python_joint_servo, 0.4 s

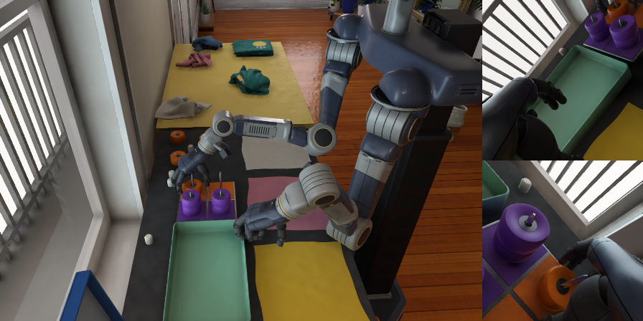R joints -58 50 64 73 -31 -63 -21, 584 13 44, 0 0 -100, 96 29 0, 75, tips 15 2 124, 24 91 125, 6 91 125, -10 40 65, -22 40 59. L joints 42 25 -2 116 37 -115 -37, 398 339 153, 0 0 -100, -94 35 0, 75, tips 14 -2 124, 24 -91 126, 6 -92 125, -10 -40 66, -21 -39 60. Torso joints 555. Base. Camera 484 958 848, -5 -80 -60, -100 6 0
right.servo_j([-1.013, 0.872, 1.111, 1.281, -0.543, -1.101, -0.374])
right.gripper.move(0.075)
right.move_thumb(0.015, 0.002, 0.124)
right.move_index(0.024, 0.091, 0.125)
right.move_middle(0.006, 0.091, 0.125)
right.move_ring(-0.010, 0.040, 0.065)
right.move_little(-0.022, 0.040, 0.059)
left.servo_j([0.740, 0.432, -0.039, 2.031, 0.641, -2.010, -0.641])
left.gripper.move(0.075)
left.move_thumb(0.014, -0.002, 0.124)
left.move_index(0.024, -0.091, 0.126)
left.move_middle(0.006, -0.092, 0.125)
left.move_ring(-0.010, -0.040, 0.066)
left.move_little(-0.021, -0.039, 0.060)
torso.move(0.555)
base.move(0.000, 0.000, 0.000)

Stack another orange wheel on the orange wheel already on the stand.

right.servo_j([-1.009, 0.914, 1.080, 1.325, -0.569, -1.176, -0.377])
right.move_thumb(0.015, 0.002, 0.125)
right.move_index(0.024, 0.092, 0.125)
right.move_ring(-0.010, 0.040, 0.066)
right.move_little(-0.021, 0.040, 0.059)
left.gripper.move(0.074)
left.move_index(0.024, -0.092, 0.125)
left.move_little(-0.021, -0.039, 0.059)
